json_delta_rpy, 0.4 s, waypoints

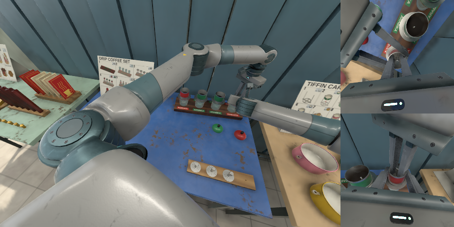R 790 128 124, 82 27 -50, 31 -95 0, 58. L 787 127 126, 0 0 -100, 35 94 0, 19. Base. Head 44 49. Camera 113 55 597, 47 46 -75, 70 -72 0

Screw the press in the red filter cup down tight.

{"right": {"position": {"x": -0.1, "y": 0.0, "z": -0.2}, "grip": 0.38}, "left": {"position": {"x": -0.6, "y": 0.0, "z": 2.1}, "rotation": {"roll": 0.0, "pitch": 0.2, "yaw": 57.2}}}
